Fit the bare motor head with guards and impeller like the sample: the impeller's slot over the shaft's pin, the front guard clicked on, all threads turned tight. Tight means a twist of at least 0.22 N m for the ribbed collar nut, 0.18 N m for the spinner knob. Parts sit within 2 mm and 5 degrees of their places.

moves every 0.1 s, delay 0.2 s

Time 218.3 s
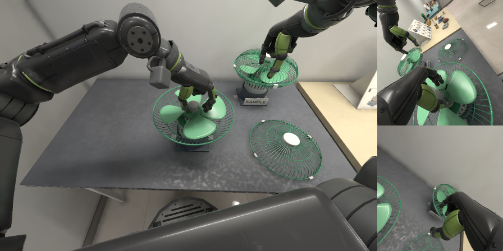C553 R556552343500600501500499600037t515511624i515583626m506544574r490540566l478539559e620529284 L508570320500600501403500477038t515480624i524427625m507426625r490460566l478460559e414542297

L471500502t492490499
L484499474t498497500
L504498459t500499500
L520499470e510492504
L526500494i500505500e523493510
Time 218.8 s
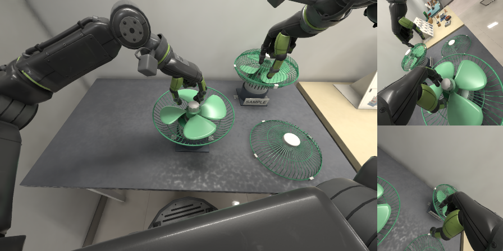C553 R556553343500600500500500600037t515511624i515583626m506544574r490540566l478539559e620529283 L501571325500600500403501476041t514479624i523419626m507427625r490460566l478460559e410544294

L514499524i500501500e521498509
L496500539
L477499527i500499500
L469500506
L484500476t496496500
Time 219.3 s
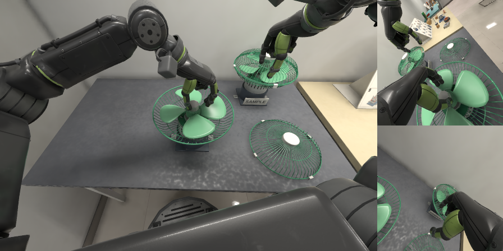C553 R556552343500600501500499600037t515511624i515583626m506544574r490540566l478539559e620529285 L508570327499600499403499477044t528487625i524428625m507427625r490460566l478460559e416542298

L504499460t499499500
L522499467i501508499
L529499488i500509499m501505499
L514498522i500502500m500503499e521496509
L495500539m500501500
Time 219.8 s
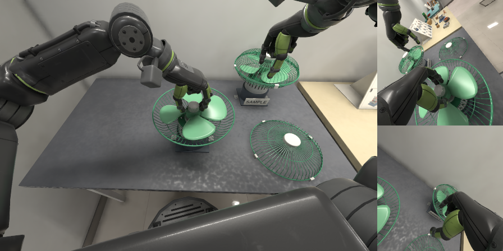C553 R556552342500600500500500600037t515511624i515583626m506544574r490540566l478539559e620529283 L505571319500600500403500476039t515479625i524425626m506425626r490460566l478460559e411543294

L476500528i500499500m501500500
L469500509t487495500i500499500
L488500489t494496499
L510499481t499499500
L513499484
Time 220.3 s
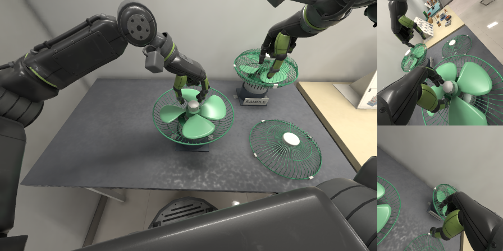C553 R556552343500600500500500600037t515511624i515583626m506544574r490540566l478539559e620529284 L501571329500600500403500476039t516481625i524427625m507427625r490460566l478460559e411544295

L505498493i500502500
hold
hold
hold
hold
